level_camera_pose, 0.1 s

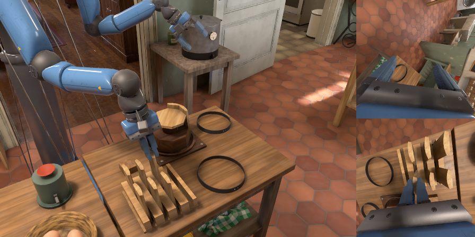R -83 575 640, 25 96 -14, -86 15 -49, 12. L 78 461 1254, 70 71 -9, 67 -70 -26, 94. Base. Camera 743, 0 58 82, 100 1 0
R479644410525596486414515451012 L520615564570571491567430474094 B500500500

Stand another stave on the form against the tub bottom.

R481637411524596486413515454000
